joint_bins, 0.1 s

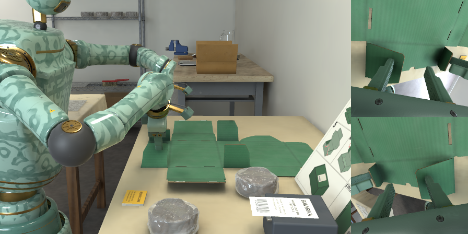R joints 74 43 -60 115 -117 88 38, 477 -77 75, 0 58 -81, -1 -81 -58, 56. L joints 99 45 -92 114 117 -64 81, 479 65 72, 0 -57 -82, 0 -82 57, 56. Torso joints 209. Base. Camera 554 -1177 418, -3 97 -25, 100 3 0

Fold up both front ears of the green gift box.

125 126 126 127 125 125 129 112 124 126 127 127 122 132 128 111 128 128 128 128
